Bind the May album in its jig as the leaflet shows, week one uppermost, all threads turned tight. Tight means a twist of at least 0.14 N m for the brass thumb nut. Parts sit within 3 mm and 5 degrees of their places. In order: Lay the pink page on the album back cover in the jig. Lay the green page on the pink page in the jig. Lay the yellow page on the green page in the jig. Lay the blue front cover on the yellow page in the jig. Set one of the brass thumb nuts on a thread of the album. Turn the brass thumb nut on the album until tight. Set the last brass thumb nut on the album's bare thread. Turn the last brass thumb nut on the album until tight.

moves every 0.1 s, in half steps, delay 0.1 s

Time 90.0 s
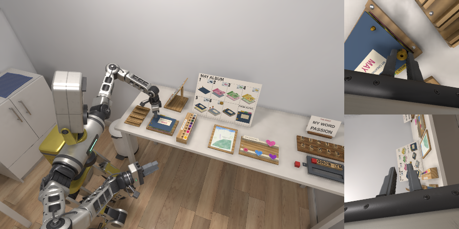C545 R478715379586507550500599486023e410673294 L465762507500600500482500598021e401684531

hold
L501502498500488500510
L500502500500470500509
L500500500500436500500
L500500500500402500500
L500500500500386500500
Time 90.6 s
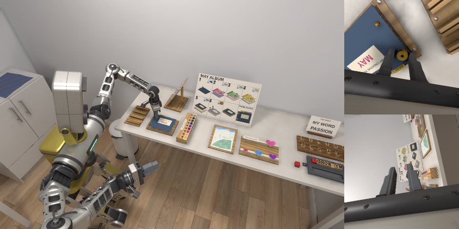C545 R478715379586507550500599486023e410673294 L465763507500600500458500591030e401683530

L500500500500384500500
L500500500500384500500e505482494
L500500500500384500500
L500500500500384500500
L500500500500382500500
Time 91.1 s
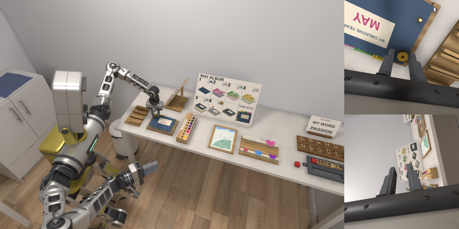C545 R478715379586507550500599486023e410673294 L465763507500600500400500507030e403680529

L499500502500382500500
L500500500501384498500
L498500499500384500500
L500500500500384500500
L502500501500384500500
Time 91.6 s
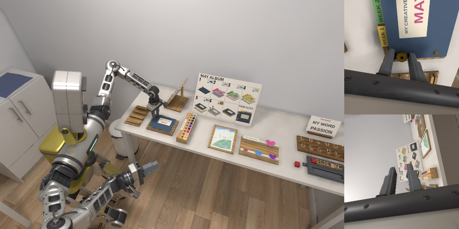C545 R478715379586507550500599486023e410673294 L465763507500600500447500415030e404676527

L500500500500384500500
L500498500500382500500
L498500499500382500500e513470482
L500500500500384500500
L500500500500384500500
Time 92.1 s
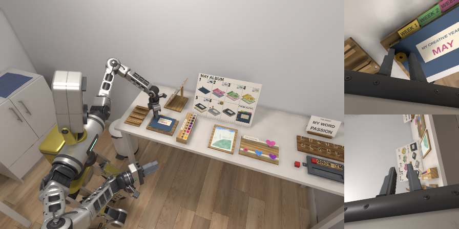C545 R478715380586507550500599486023e410673294 L465763507500600500550500414030e406670524

L500500500500384500500
L500500500500384500500
L500500500500384500500
L500500500500384500500
L500500500500384500500
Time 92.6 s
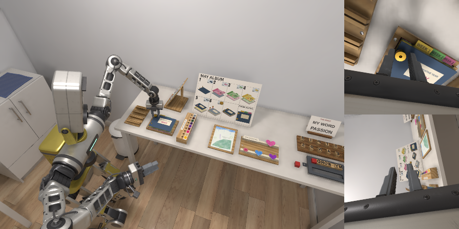C545 R478715379586507550500599486023e410673294 L465763507500600500600500503030e410662518

L500500500500392500500
L500500500499432502500
L500500500499474502500
L499500502500496500500
hold
